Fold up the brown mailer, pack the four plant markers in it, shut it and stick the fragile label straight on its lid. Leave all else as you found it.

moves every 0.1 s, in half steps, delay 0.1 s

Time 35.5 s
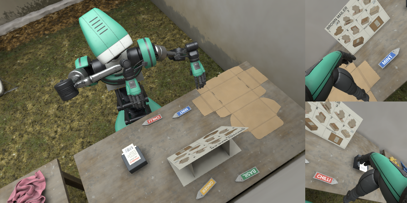C558 R447743410501600500529500404096t515488623i521606624m504606625r487607622l472604602e362696398 L532762447500600499472501596096t515512623i521394624m504394625r487393622l472396602e512778523

hold
R500500502
R501504504506500499500
R501508512515502495500e495506497
R500514520525504493500e487508495
R500518531535506491500e484510493
R502518538544510486500e477516489
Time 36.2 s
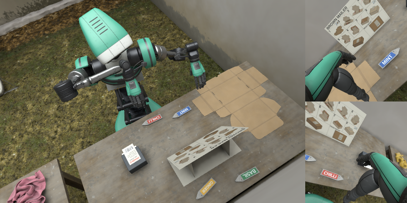C558 R448746414506599516527514405096t515488623i521606624m504606625r487607622l472604602e360697397 L532763447500600499472501596096t515512623i521394624m504394625r487393622l472396602e512778523

R505514550554514484500e468518486
R504508558566518482500e466524487
R508496566575522480500e462532484
R512478565585530478500e458532486
R515460562593538478500e452534488
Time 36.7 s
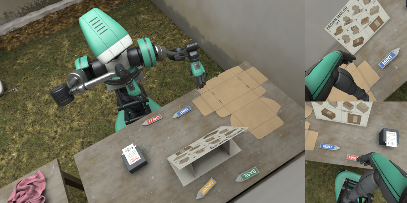C558 R451745431529571564518562423096t515488623i521606624m504606625r487607622l472604602e351703394 L532762447500600499472501596096t515512623i521394624m504394625r487393622l472396602e512778523

R520438553602544478500e447538489
R524416534608550479500e447542491
R526400505615556482500e443546494
R525390472622562486500e440546497
R523390434629566489500e439548501
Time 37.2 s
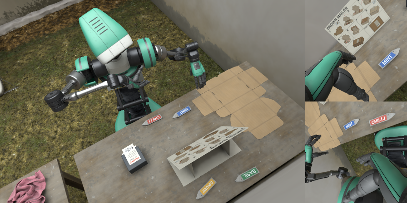C558 R459721437570490571515599499096t515488623i521606624m504606625r487607622l472604602e338713392 L532762447500600499472501596096t515512623i521394624m504394625r487393622l472396602e512778523

R516396392631568492500e440544507
R504420356634570496500e439546511
R490446328637572499500e438546515
R472486312637572501500e439546519
R452524306635570502500
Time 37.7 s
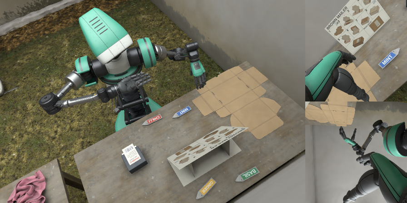C558 R458702397585454476546546576096t515488623i521606624m504606625r487607622l472604602e323723396 L532762447500600499472501596096t515512623i521394624m504394625r487393622l472396602e512778523

R435562311634568504500
R420594329630568505500
R408620356624566508500e449530531
R399636391619562509500
R394644425612558509500
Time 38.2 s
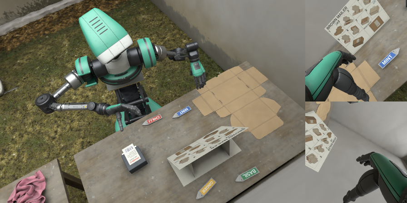C558 R436729355551525417585471544096t515488623i521606624m504606625r487607622l472604602e310732403 L532763447500600499472501596096t515512623i521394624m504394625r487393622l472396602e513779523

R394640455604556508500
R400632481594552510500
R409620503584546511500
R418604520576540510500
R428584528566534510500
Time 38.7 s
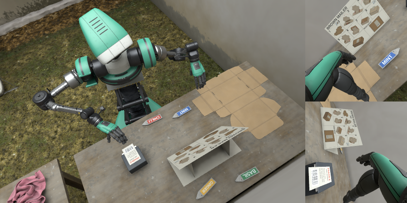C558 R410764352517585450592467476096t515488623i521606624m504606625r487607622l472604602e301735412 L532762447500600499472501596096t515512623i521394624m504394625r487393622l472396602e513778523

R441564529553526509500
R453550528542520507500
R466536524532516505500
R479522517519510504500
R491508508509504504500
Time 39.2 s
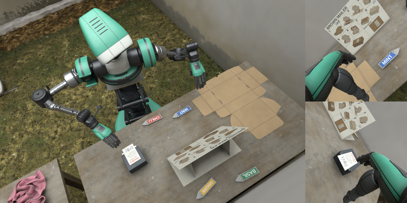C558 R399777360507598480586484452096t515488623i521606624m504606625r487607622l472604602e298735416 L532762447500600499472501596096t515512623i521394624m504394625r487393622l472396602e513778523

R498502502
hold
hold
hold
L500500498
L498500492498502502500
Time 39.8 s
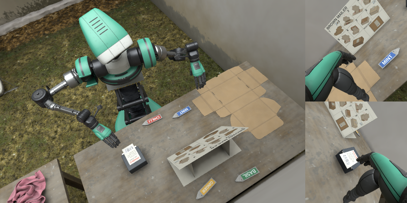C558 R399777360505598481586486452096t515488623i521606624m504606625r487607622l472604602e298735416 L532762447500600499472501596096t515512623i521394624m504394625r487393622l472396602e513778523

L497504484497506505500
L493506475495510507500e502510481
Re498506502 L491508465492512510500e502514473
L486508456490514512500e505514466
L484510446491516514500e507514464
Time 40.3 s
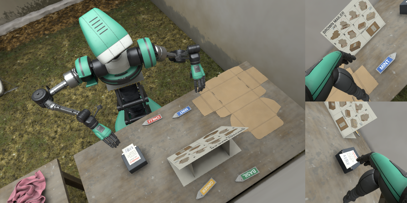C558 R399777360506598481586486452096t515488623i521606624m504606625r487607622l472604602e298736416 L529764440492600495480503598096t515512623i521394624m504394625r487393622l472396602e513780518

L479510439489520517500e507514458
L473508430487524517500e508514451
L468508425487526517500e509514447
L462506416487526517500e510512441
L454504412487528517500e509508435
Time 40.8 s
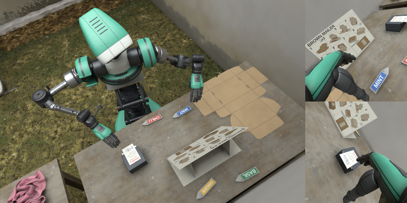C558 R399777360505598481586486452096t515488623i521606624m504606625r487607622l472604602e298736416 L522766424477597490497509600096t515512623i521394624m504394625r487393622l472396602e515783509

L445500407487532517500e508506431
L437496407487534517500e507502427
L427496407486536513500
L419494407488538511500
L411492411487540507500
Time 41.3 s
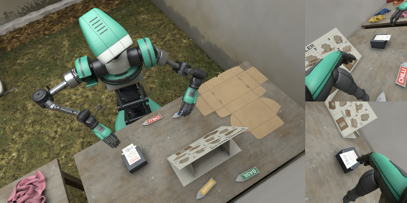C558 R399777360505598481586486452096t515488623i521606624m504606625r487607622l472604602e298736416 L504765399460591492528521594096t515512623i521394624m504394625r487393622l472396602e518782487

L405490418488542503500e501480420
L400490425488542501500e502474424
L399490432489542496500e503466426
L401494437489542494500e501464426
L404494445490540492500e499456431
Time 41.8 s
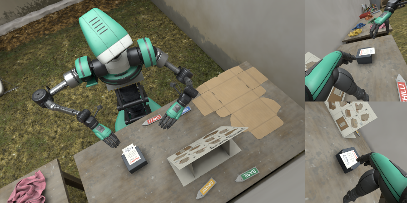C558 R399777360505598481586486452096t515488623i521606624m504606625r487607622l472604602e298736416 L479763381460592500560527575096t515512623i521394624m504394625r487393622l472396602e518775466

L412500451492536490500e499454437
L419502458491532486500e498448441
L431508464492528483500e497446447
L442508467494526483500e498444453
L455512471494522483500e497444458
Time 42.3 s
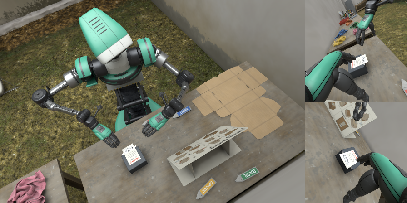C558 R399777360505598481586486452096t515488623i521606624m504606625r487607622l472604602e298736416 L460765371472596504582521554096t515512623i521394624m504394625r487393622l472396602e517761451

L465514473494520481500e496446464
L476514474494516481500e496446470
L485514477496512480500e495448475
L493512479496510482500e496452480
L502510481497508484500e497456484
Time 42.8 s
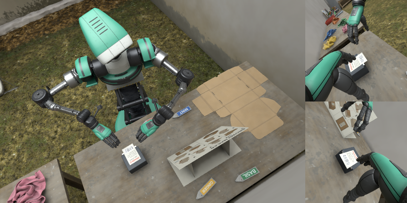C558 R399777360505598481586486452096t515488623i521606624m504606625r487607622l472604602e298736416 L455769365489599503591508541096t515512623i521394624m504394625r487393622l472396602e516748443

L506508482497506484500e498460490
L509506486495504487500e498466492
L508504488496504489500e497474495
L509502492498502492500e497482495
L507502494499502494500e497488495
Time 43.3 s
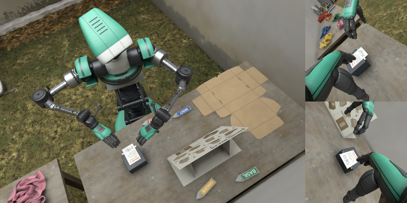C558 R399777360506598481586486452096t515488623i521606624m504606625r487607622l472604602e298736416 L457771361500600501593500538096t515512623i521394624m504394625r487393622l472396602e515740441

L503502497e500492498
hold
hold
hold
B500502500
B498505501
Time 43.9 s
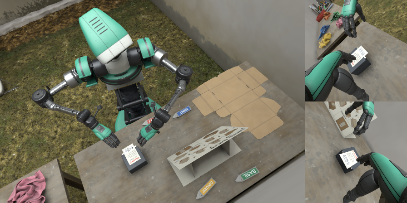C558 R399777360506598481586486452096t515488623i521606624m504606625r487607622l472604602e298736416 L457771361501600501593499537096t515512623i521394624m504394625r487393622l472396602e515739440

B497511502
B495516503
B494522504
B492527505
R500498502 B491532506
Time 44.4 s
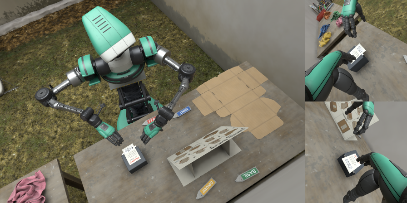C558 R406777364506598481587486453096t515488623i521606624m504606625r487607622l472604602e307736420 L465771365501600501592499538096t515512623i521394624m504394625r487393622l472396602e523739447

B489536507
B488540508
B487545508
B486549509
B484552509
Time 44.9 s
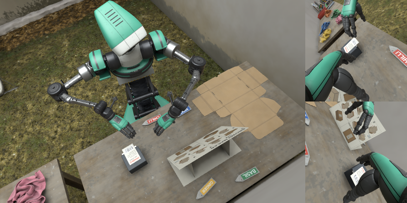C558 R427777376506598481588486455096t515488623i521606624m504606625r487607622l472604602e327736429 L486771379501600501591499540096t515512623i521394624m504394625r487393622l472396602e543739462

B484555510
L500498502 B483557511
B482559511
B481561511
B482563511
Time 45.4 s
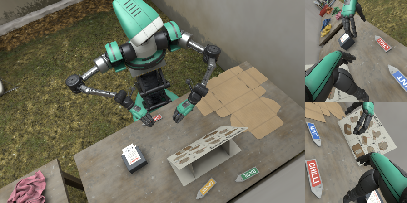C558 R456777393507598481590486458096t515488623i521606624m504606625r487607622l472604602e355736444 L515771398501600501590499544096t515512623i521394624m504394625r487393622l472396602e569739485

B482563512
B481563512
B481563512
B481562511
B482561511
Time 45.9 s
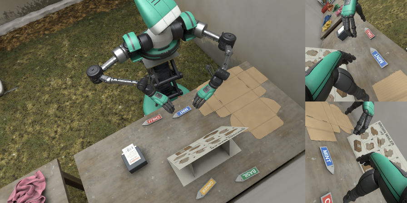C558 R488777415508598482591486462096t515488623i521606624m504606625r487607622l472604602e385736460 L547771422501600501588499548096t515512623i521394624m504394625r487393622l472396602e597739510

B482559511
B483557511
B484555510
B485552510
B486548509
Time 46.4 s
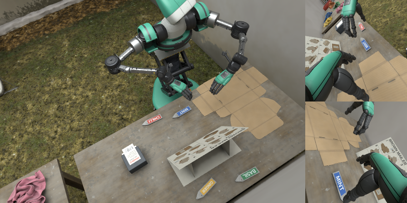C558 R516777435508598482593486465096t515488623i521606624m504606625r487607622l472604602e411736476 L574771444501600501586499551096t515512623i521394624m504394625r487393622l472396602e621739534

B487544508
B488541507
B489536507
B491531506
B493526505
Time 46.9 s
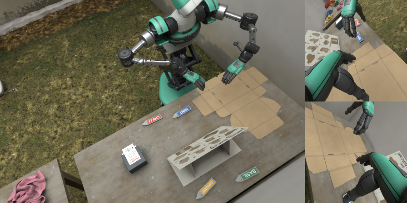C558 R536777450509598482594486468096t515488623i521606624m504606625r487607622l472604602e428736488 L594771461501600501585499553096t515512623i521394624m504394625r487393622l472396602e637739551

B494521504
B495516503
B497511502
hold
hold
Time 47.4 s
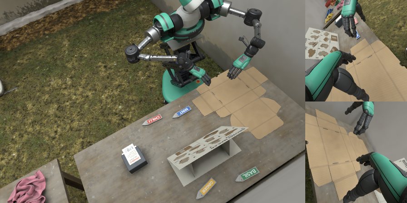C558 R544777457509598482594486469096t515488623i521606624m504606625r487607622l472604602e435736492 L602771468501600501584499554096t515512623i521394624m504394625r487393622l472396602e643739557

hold
hold
hold
hold
hold
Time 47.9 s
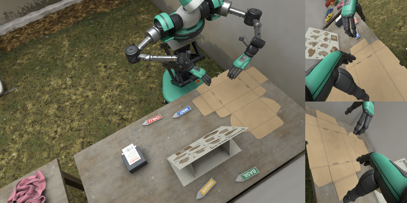C558 R544777456509598482594486469096t515488623i521606624m504606625r487607622l472604602e435736492 L602771468501600501584499554096t515512623i521394624m504394625r487393622l472396602e643739557

hold
hold
Li499500500m500504500
Li498500500m500524497r500516501l500505502
Li496500500m501550480r500543492l502529507
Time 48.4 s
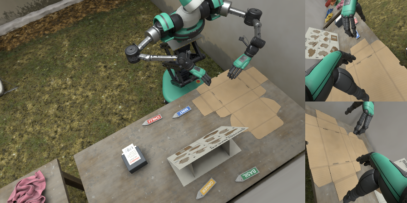C558 R544777456509598482594486469096t515488623i521606624m504606625r487607622l472604602e435736492 L602771468501600501584499554096t515512623i521394624m504397625r487394622l472396602e643739557

Li495500500m502554456r502562465l506558491
Lm502534457r503547448l507558463
Lm501512474l505532455
Ll501507470
Lm500501495l500499487
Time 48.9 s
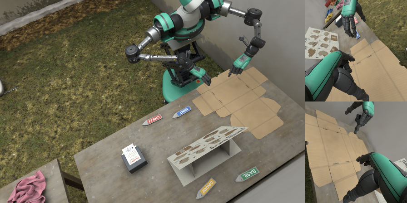C558 R544777456509598482594486469096t515488623i521606624m504606625r487607622l472604602e435736492 L602771468501600501584499554071t515512623i515396624m506456579r490460572l479462568e643739557

Lr500500496
Ri499500500m500496500
Ri498500500m500476497r500484501l500495503
Ri496500500m501449480r500456492l502471507
Ri495500500m502445456r502438465l507442492
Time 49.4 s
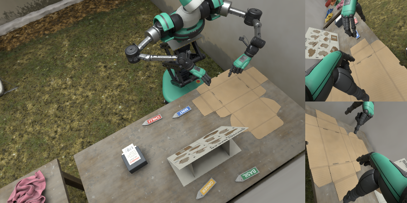C558 R544777456509598482594486469095t515488623i520606624m504590624r487596623l472601604e435736492 L602771468501600501584499554071t515512623i515396624m506456574r490460567l479461560e643739557

Rm502466457r503453448l507442463
Rm501489474r502480456l504467453
Rm500498492l500494468
Rm500499495l500501488
R500502500t500501500i500498500r500500498l501501496 L500502500
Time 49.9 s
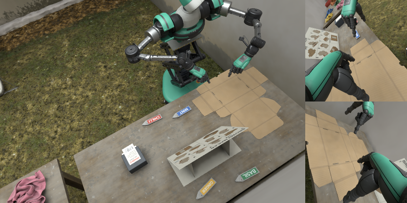C558 R544777456509598482594486469071t515488623i515604624m506544578r490540568l478539563e435736492 L602771468501600501584499554071t515512623i515396624m506456574r490460567l479461560e643739557

R498536502t500507501i500493501 L509536484
R497580503t500512501i500488500r500500499 L519582465
R497608503t500514500i500492499l500500499 L525614454
R496608501t500513495 L523618454500498500500
R498598502500500498500t500512488i500494490 L516610470e475538479
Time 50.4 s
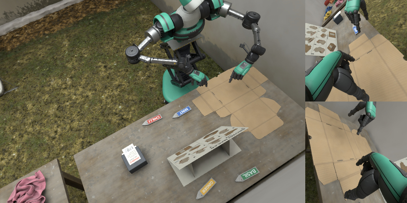C558 R544793457509598482594486469050t515502624i515590625m506543574r490540566l479539560e435741492 L605788461501600501584499554071t515512623i515396624m506456574r490460567l479461560e638747552

R499586504t500512484i500489483 L508600488e484534491
R499556504t501509487i501489484 L502564500
R498524502i500497492 L500530502
Rt500503498i500497498
Ri501497499m500500499r500500499
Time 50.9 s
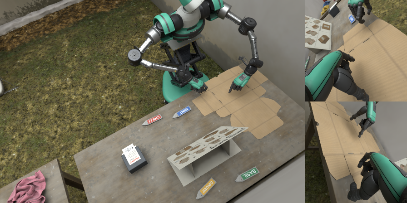C558 R543808457509598482594485469029t516517607i516578608m506543574r490540566l479539560e436744492 L607805458501600501583499555071t515512623i515396624m506456574r490460567l479461560e635752551

Ri500500499m501500500r501500500 L500498500
Ri500499500m501500500r500500501
Rm500500501r500500501
R502498500i500499500m499500500
hold
hold
